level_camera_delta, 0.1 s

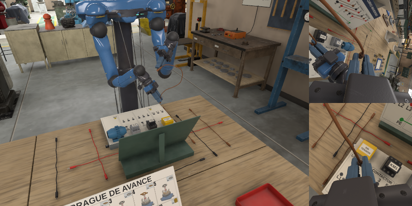R 21 633 1097, 55 81 -21, -38 2 -93, 11. L 17 414 1094, -41 58 -70, -52 -78 -35, 11. Base. Camera 846, -1 51 86, 100 2 0

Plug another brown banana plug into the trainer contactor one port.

R480506502514500508490 L515558511503509472490 B500500500
